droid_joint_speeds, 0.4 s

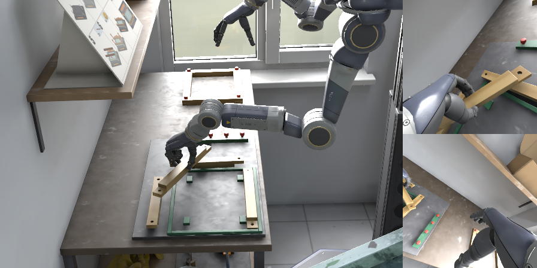R joints 64 54 -68 126 42 -98 37, 432 -231 338, 0 0 -100, 100 0 0, 96, tips 15 -12 123, 21 106 124, 4 106 125, -13 107 122, -28 104 102. L joints 0 21 -3 72 15 -58 -23, 569 140 85, 0 -1 -100, -93 37 0, 25, tips 15 -27 124, 24 -66 125, 7 -67 125, -10 -42 56, -22 -42 51. Torso joints 725. Base. Camera 285 1625 1049, 13 -86 -50, -99 -12 -5

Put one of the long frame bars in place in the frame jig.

[0.00, 0.00, 0.00, 0.00, 0.00, 0.00, 0.00, 0.00, 0.000, 0.000, 0.000, 0.000, 0.000, 0.000, 0.000, 0.000, 0.000, 0.000, 0.000, 0.000, 0.000, 0.000, 0.000, 0.05, -0.10, 0.15, 0.12, -0.42, 0.06, 0.63, 0.90, 0.000, 0.000, 0.000, 0.000, 0.000, 0.000, 0.000, 0.000, 0.000, 0.000, 0.000, 0.000, 0.000, 0.000, 0.000, 0.000, 0.000, 0.000, 0.000]
